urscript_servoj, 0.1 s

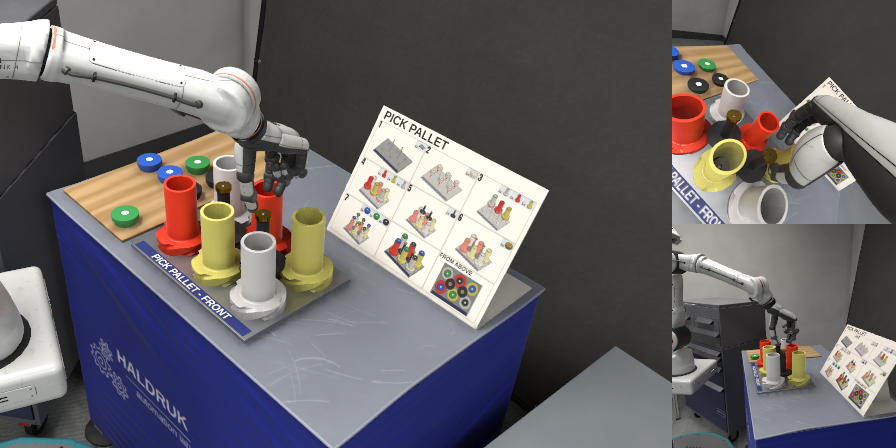R joints 6 1 110 21 53 -77, 595 48 211, 0 -1 -100, 80 60 0, 48, tips 21 31 177, 33 100 178, 9 100 178, -14 57 94, -30 56 85. Torso joints 462. Base. Camera 166 -1123 1053, 36 72 -59, 91 -41 6
servoj([0.1080, 0.0169, 1.9252, 0.3671, 0.9213, -1.3452])
rq_move(165)
set_thumb([0.021, 0.031, 0.177])
set_index([0.033, 0.100, 0.178])
set_middle([0.009, 0.100, 0.178])
set_ring([-0.014, 0.057, 0.094])
set_little([-0.030, 0.056, 0.085])
set_torso([0.462])
set_base([0.000, 0.000, 0.0000])

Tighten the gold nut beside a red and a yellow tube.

servoj([0.1153, 0.0378, 1.9354, 0.4051, 0.9194, -1.4185])
rq_move(172)
set_thumb([0.021, 0.032, 0.177])
set_index([0.033, 0.098, 0.178])
set_middle([0.009, 0.098, 0.178])
set_little([-0.029, 0.056, 0.085])
set_base([0.000, 0.000, 0.0004])
